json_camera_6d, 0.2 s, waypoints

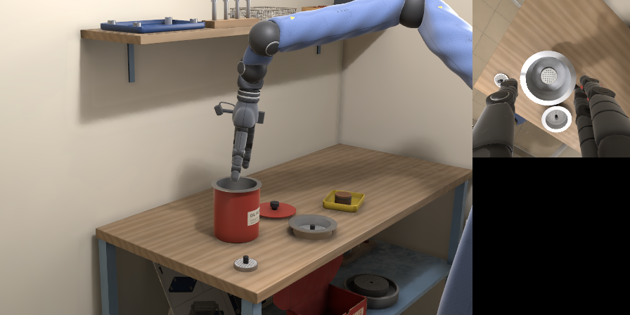R 7 16 1769, -13 95 29, 11 -28 95, 120, tips 0 -78 183, 15 66 188, -15 61 189. Base. Camera 708, 1 -96 -27
{"arm": {"position": [0.007, 0.016, 1.769], "rotation": [-0.985, -0.159, 0.071, 0.114, -0.279, 0.953], "gripper": 0.120, "thumb": [0.000, -0.078, 0.183], "index": [0.015, 0.066, 0.188], "middle": [-0.015, 0.061, 0.189]}, "base": [0.000, 0.000, 0.000]}

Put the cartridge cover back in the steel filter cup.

{"arm": {"position": [0.007, 0.016, 1.769], "rotation": [-0.985, -0.160, 0.071, 0.114, -0.279, 0.954], "gripper": 0.152, "thumb": [0.000, -0.092, 0.176], "index": [0.015, 0.087, 0.179], "middle": [-0.015, 0.088, 0.180]}, "base": [0.000, 0.000, 0.000]}
